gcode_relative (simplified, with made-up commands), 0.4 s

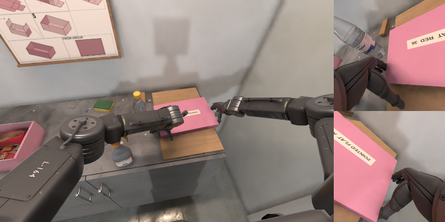R 595 -349 828, 0 5 -100, 100 0 0, 81, tips 11 -9 103, 17 89 104, 3 90 105, -11 90 102, -24 88 86. L 520 -62 838, -16 -12 -98, -75 -62 20, 81, tips 12 11 103, 17 -83 105, 4 -90 105, -11 -90 102, -24 -88 86. Base. Head -9 49. Camera 131 -15 1469, 64 -10 -76, -16 -99 0

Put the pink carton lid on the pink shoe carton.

T1 G91 G1 X0.1 Y-1.0 Z14.2 A0.0 B0.0 C0.0 S63.7
T1 M100 (thumb) -5.7 8.4 1.9
T1 M100 (index) -2.1 -10.9 1.0
T1 M100 (middle) 0.1 -12.0 0.1
T1 M100 (ring) 0.1 -12.4 0.3
T1 M100 (little) -0.1 -8.5 3.8
T2 G91 G1 X0.2 Y-1.7 Z14.5
